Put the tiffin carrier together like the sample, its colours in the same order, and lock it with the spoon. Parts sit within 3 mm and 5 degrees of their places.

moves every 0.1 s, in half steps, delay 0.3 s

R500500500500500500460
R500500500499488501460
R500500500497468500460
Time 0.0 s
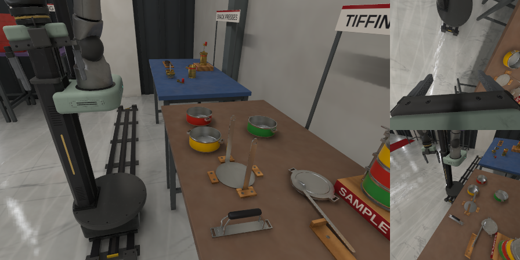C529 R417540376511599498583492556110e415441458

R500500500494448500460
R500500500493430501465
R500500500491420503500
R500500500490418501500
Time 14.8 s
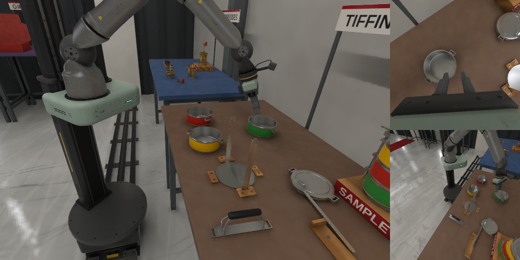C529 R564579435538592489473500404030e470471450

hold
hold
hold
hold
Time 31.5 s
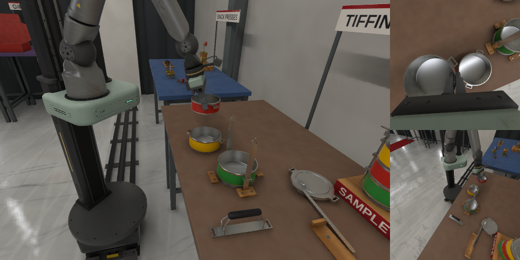C529 R514575430532595496489500401004e442448441

R523442411500510500500
R523444411500510500500
R524450410500510500500
R523458408499510498500
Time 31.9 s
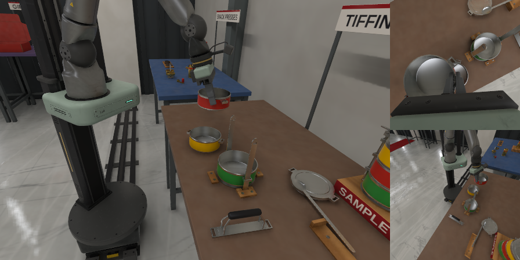C529 R519562411531595494482500402004e436446433

R523472404499510498500
R524484401500512500500
R526498402500512500500
R526506404501510497500
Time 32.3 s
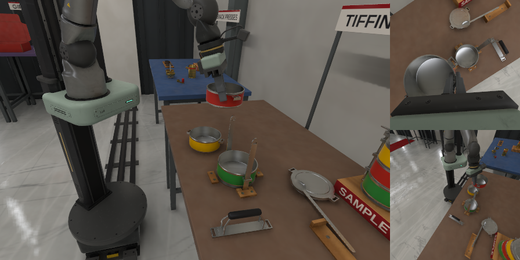C529 R524552390531595491474500403004e435447427

R522508418501510497500
R514506436500508500500
R509504460
R506502478500502500500
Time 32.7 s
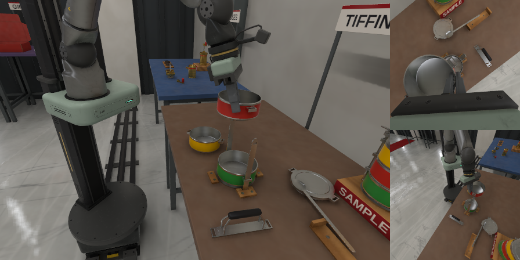C529 R530552368531595489466500406004e441454417

R503500494
hold
hold
hold
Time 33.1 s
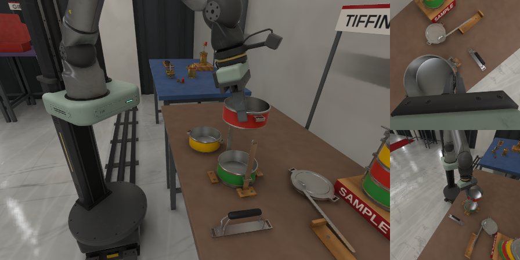C529 R532553360530595488463500407004e445459412

R500502500
R500508500
R500520500
R500530500
R500538500
R501542502
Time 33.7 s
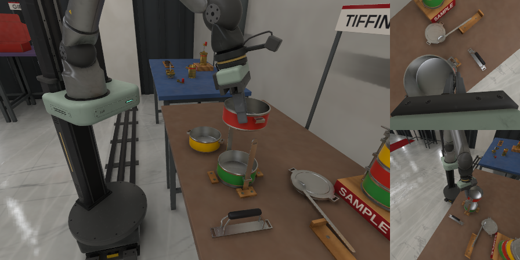C529 R532554360530595488463500407004e445459412

R501542502
R500544500
R498548501
R500554500
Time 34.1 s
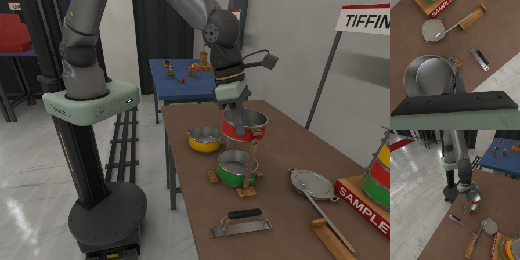C529 R532563361530595488463500407004e448462410

R500560500
R500564500
R500556500
R500544500
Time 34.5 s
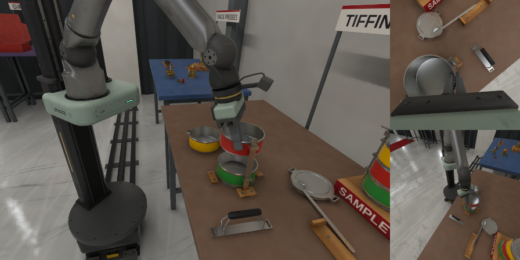C529 R532575361530595488463500407004e451466408

R500528500
R500516500
hold
R500502500499502498519
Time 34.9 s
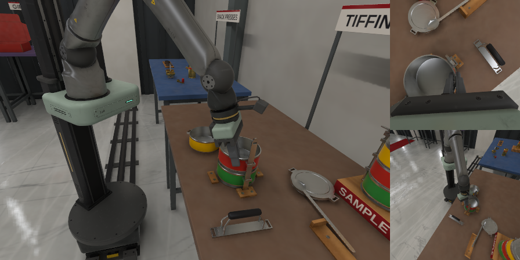C529 R532587360530595488463500407004e455472404

hold
hold
hold
hold
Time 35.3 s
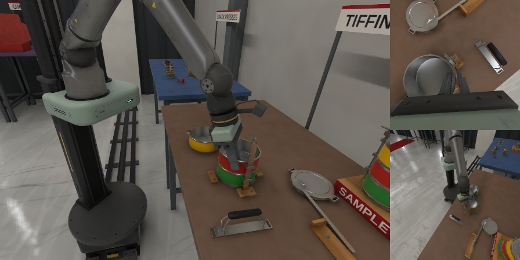C529 R532588360530594488463500407023e456473404

hold
R497490502
R493480504
R487466510500498500500
R482458517501496502507
R473458534501490502500
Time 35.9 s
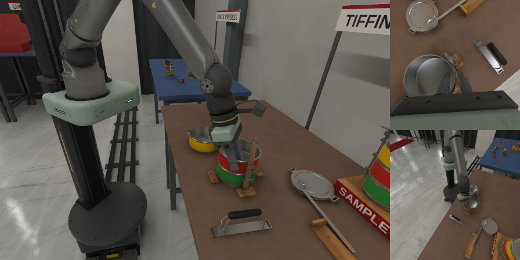C529 R531587361530594488462500407023e455472404

R467464551500484500500
R459482570500480500500
R455500586500474500500
R456514592502472499500
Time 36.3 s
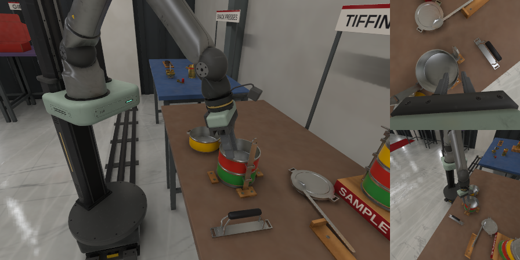C529 R527579365530595489466500406030e450465407

R454522593502472499500
R458526584500474500500
R465522571500478500500
R474518552500484500500
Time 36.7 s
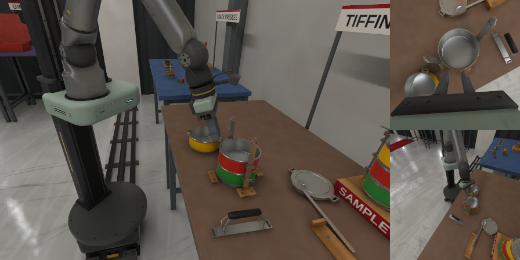C529 R518577383533594495484500401030e441457412

R485512534500488500500
R492506518
hold
hold
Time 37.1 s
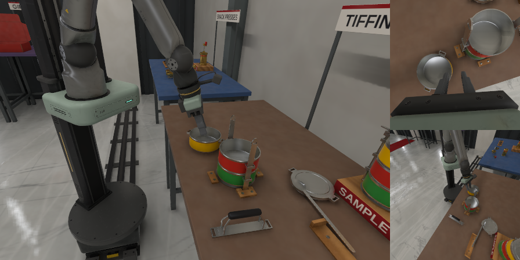C529 R510583400534594500502500400030e438454413

hold
hold
R504510500
R507520500
R512532500
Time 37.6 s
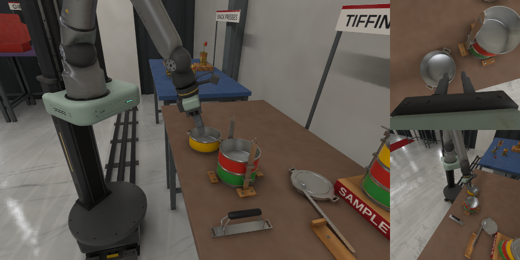C529 R509583401533594501504500400030e438454413

R514542501
R519548501
R519550501
R514540501
